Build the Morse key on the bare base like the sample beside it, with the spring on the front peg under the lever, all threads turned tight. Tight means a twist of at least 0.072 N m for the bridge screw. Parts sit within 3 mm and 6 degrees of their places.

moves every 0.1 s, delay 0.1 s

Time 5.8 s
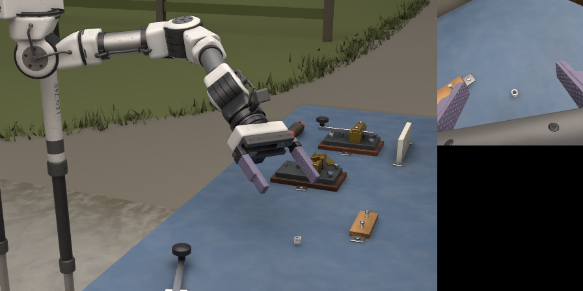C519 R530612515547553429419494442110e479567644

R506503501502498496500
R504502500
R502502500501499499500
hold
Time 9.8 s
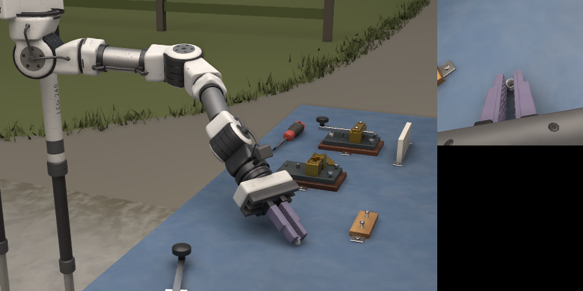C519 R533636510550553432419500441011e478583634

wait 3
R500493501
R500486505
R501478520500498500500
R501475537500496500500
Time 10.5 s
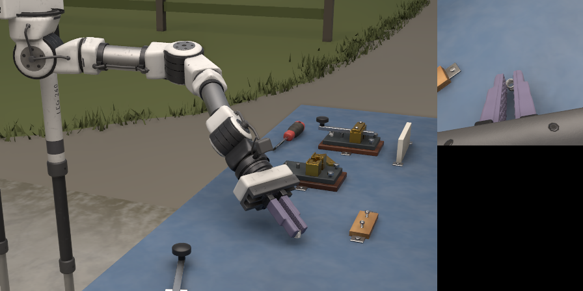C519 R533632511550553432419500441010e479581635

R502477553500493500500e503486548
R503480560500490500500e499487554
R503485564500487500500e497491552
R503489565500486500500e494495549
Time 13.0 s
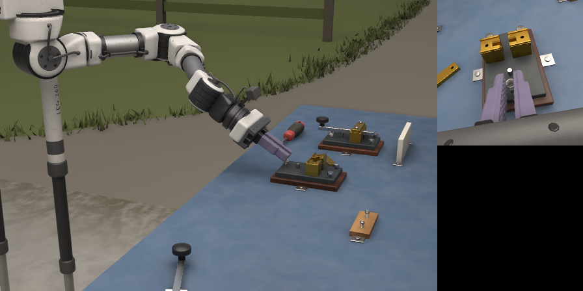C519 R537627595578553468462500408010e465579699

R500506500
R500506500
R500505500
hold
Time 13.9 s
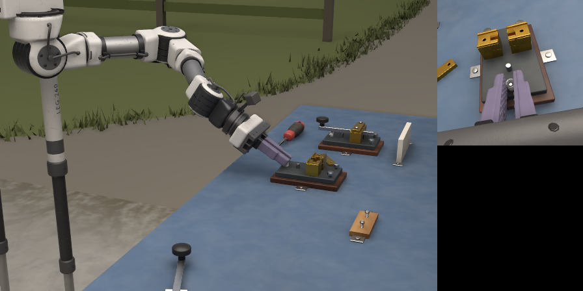C519 R537629595579552467462500408010e465580699

hold
hold
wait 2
R500492500500500500514
R499483498
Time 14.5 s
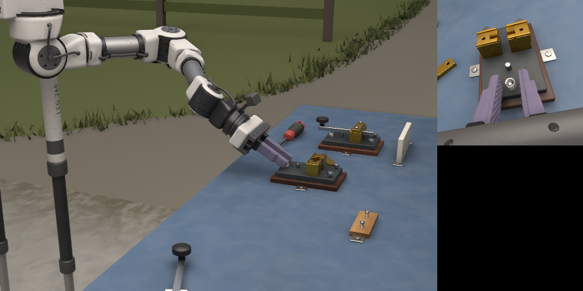C519 R537630595579553468462500408022e465581699

R494473486500501500500
R488469471500503501500e510476482
R481474453501508501500e515478472
R476482443502512501500e516483468
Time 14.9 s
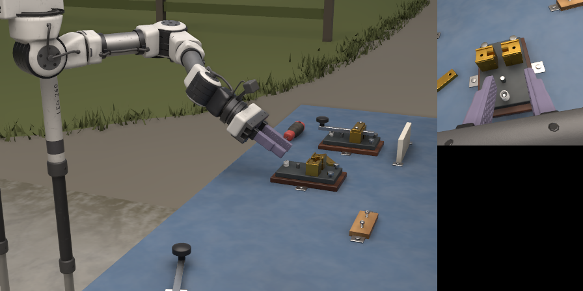C519 R535621589578553466460500408036e466574696

R472488437502515501500e516487465
R471492435502517502500e515489462
R471494435503520502500e513489462
R471497435503522502500e511490461
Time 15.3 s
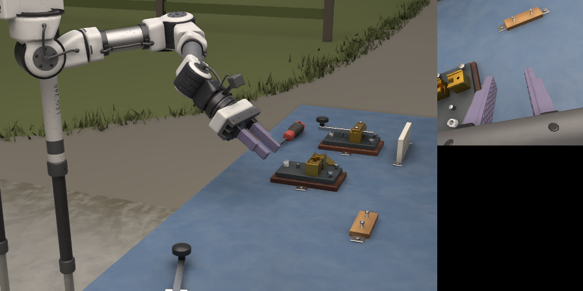C519 R524615565569556453443502418036e473568681

R470498435503523502500e509489460
R470499435503524502500e507488458
R469500435503525503500
R469501436504525503500
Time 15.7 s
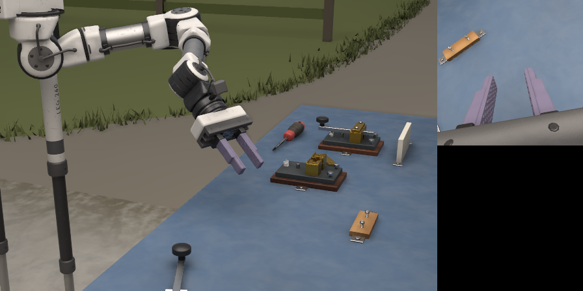C519 R512614538549560437420503441036e477564664

R469503437503524502500
R469504437503523502500
R469507438503522502500
R469508438503520502500
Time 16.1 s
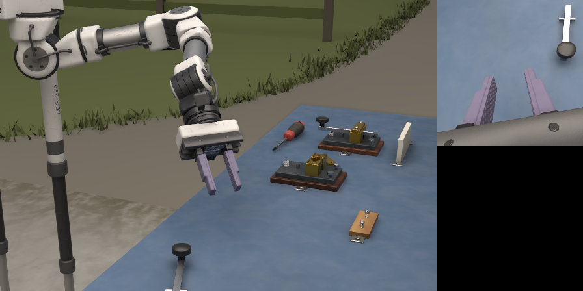C519 R499615512524565427404502471036e478562643

R470512440502517502500
R472514442502515501500
R477519451502511501500
R482522463501507501500
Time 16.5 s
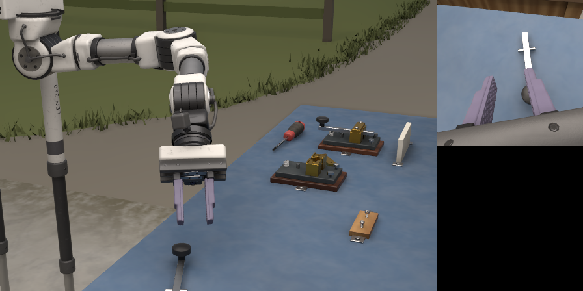C519 R487619487503567426400500496036e475572620

R491521480500503500500
R497516493
R500508499
R500503500500500500500
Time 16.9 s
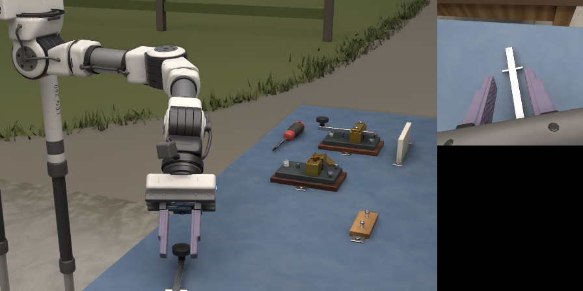C519 R482627476498568427400500503036e470579609

hold
hold
R500505502500501500500
R500509504
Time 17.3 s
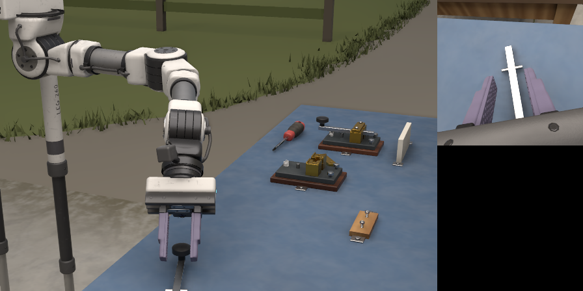C519 R482628476498568427400500503036e470580609

R500513502500501500500
R500513498
R499513496
R500511497
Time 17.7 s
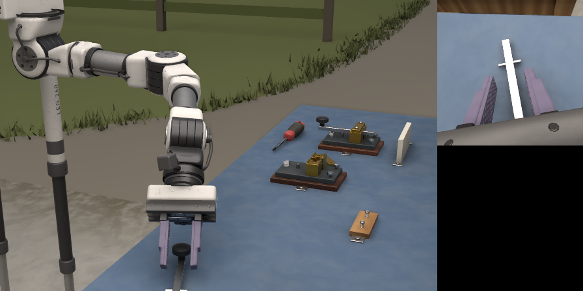C519 R482632477497568427400500504036e470582609

R500509498
R500505498
hold
hold
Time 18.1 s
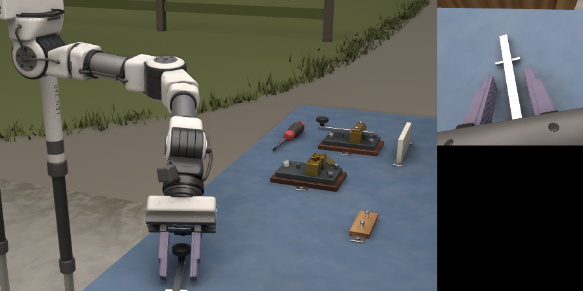C519 R482636476497568427400500504036e469585607

R500500500
hold
R500501500500500500464
hold
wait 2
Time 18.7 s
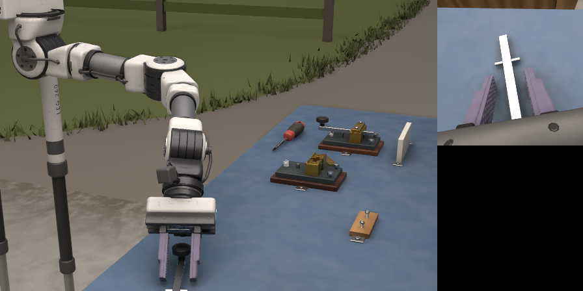C519 R482636475497568427400500504036e469585607

hold
hold
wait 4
R501492501
R503484505
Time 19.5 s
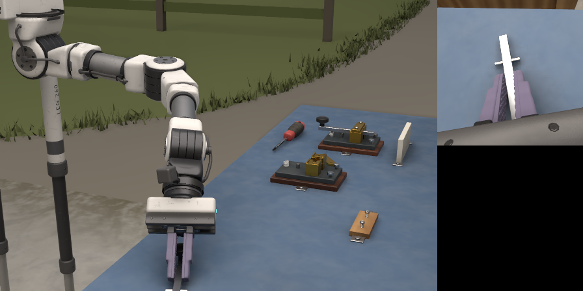C519 R482636475497568427400500504011e469585607

R510475518500498500500
R518472534500495500500
R527473547500491500500
R530477554500488500500
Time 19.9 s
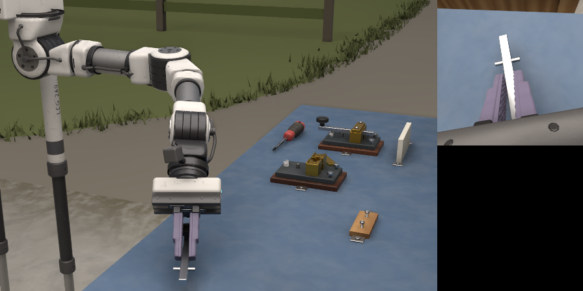C519 R486628482500568427400500501011e473579615

R533482557500484500500
R534485559500482500500
R534486560500480501500
R534487560500478501500
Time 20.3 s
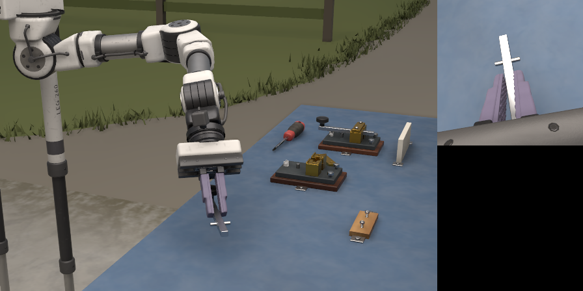C519 R499620505515568428402501480011e478566636

R534489560500477500500
R535491561500476500500e494478540
R535492562500476500500
R535492562500476500500
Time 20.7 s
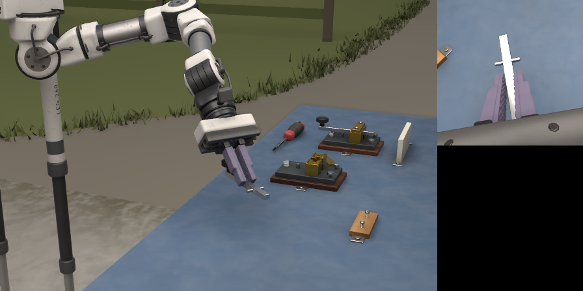C519 R513615530536568436413500450011e477556655

R534494562500477500500
R534495562500477500500e491491531
R533497562500479500500e490491529
R533498562500480500500e490494528
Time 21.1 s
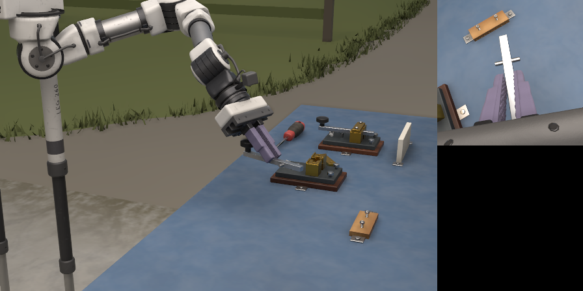C519 R527613556555568452434500425011e473552670

R533502562500483500500e490499529
R531505560500485500500e490501527
R526511551501489500500e492505523
R520515539501493500500e495509518
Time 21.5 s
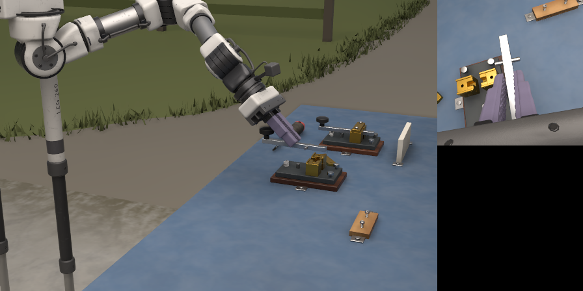C519 R540614581565568467455499411011e469551682

R511517521e499510510
R504515508500499500500e501509504
R500509500e502505499
hold
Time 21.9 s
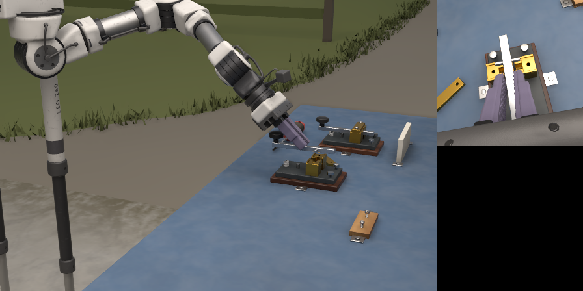C519 R546620591567568472461500408011e468555686

hold
hold
R500502500
R500504500
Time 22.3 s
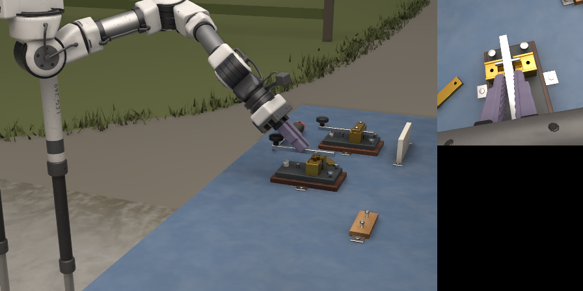C519 R546621591567568472461500408011e468555686

R499507500
R499507500
R500508500
R500507500
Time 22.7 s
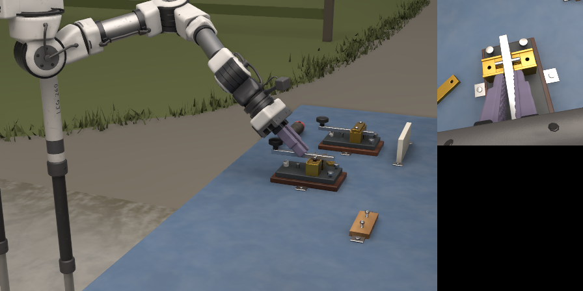C519 R546623591567568471461500408011e469557686

R500507500
R500506500
R500505500
R500503500
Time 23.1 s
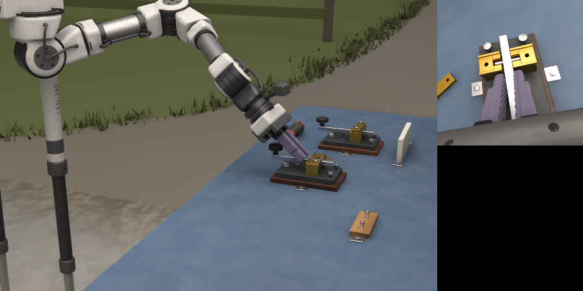C519 R546627591567568471461500408011e469559686

hold
hold
R500501501500500500511
hold
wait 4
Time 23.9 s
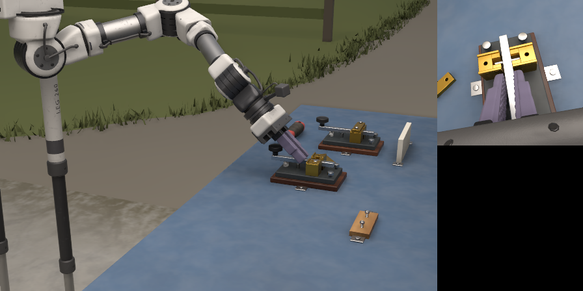C519 R546627591567568471461500408011e469560686

hold
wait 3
R500494499500500500540
R501487501500500500540
R506478509500496501540
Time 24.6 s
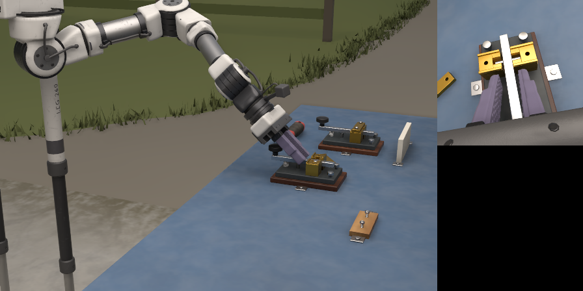C519 R546627591567568471461500408022e469560686

R513476520500491503540e494480501
R521484533500482506540e497484496
R526496542501473508540e502492490
R528507546501469510538e507501485
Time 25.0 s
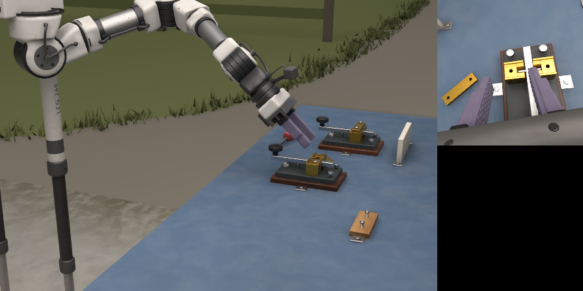C519 R551618599568571480473499404052e468553686

R526512544501469509500
R521518537501475508500
R516520527501483505500
R509519515500491503500
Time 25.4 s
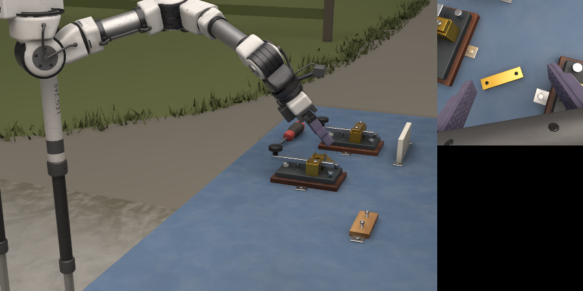C519 R561623616560580508514499401090e471555680

R503514506
R500507501
hold
hold
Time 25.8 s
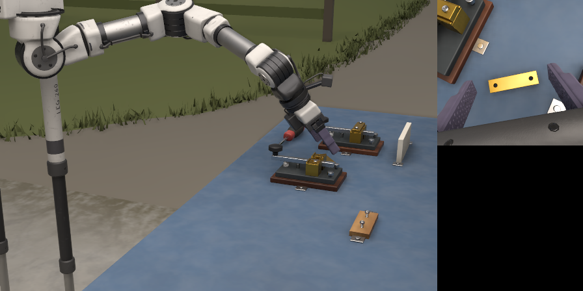C519 R564629620557581513522500402090e472559679

hold
R501505500
R502510500
R503515500
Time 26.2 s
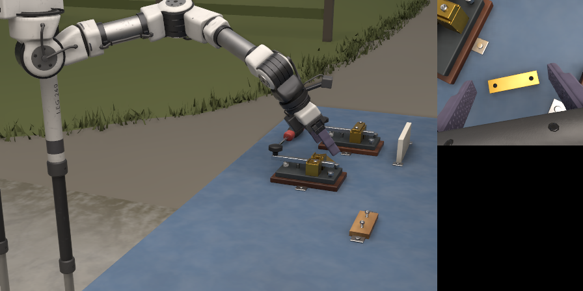C519 R564630620557581513522500402090e472559679

R504515501
R504514502501500499500
R503511501
R501507500
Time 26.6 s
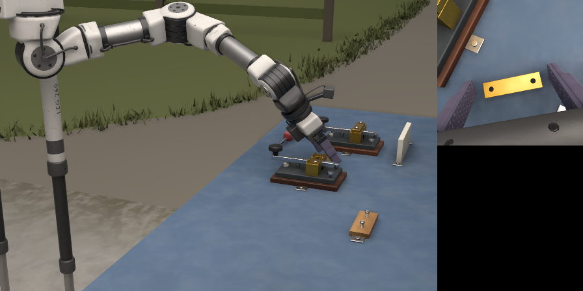C519 R565636621558581513522500402090e473563678

hold
R500500500
hold
R500500500500500500460
R500500500500500500460
R500500500500500500460
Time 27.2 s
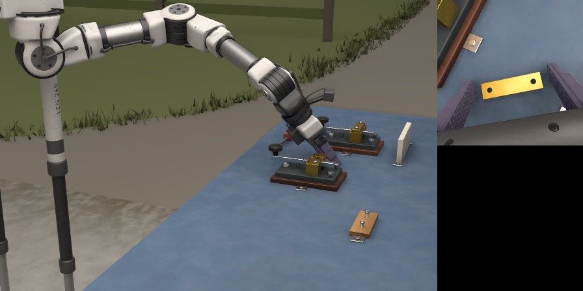C519 R566637621558581513522500402090e474564678

R500500500500500500460
R500500500500500500460
R500500500500500500490
R500500500500500500490
R500500500500500500490
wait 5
R500493500
R499484498500501500500
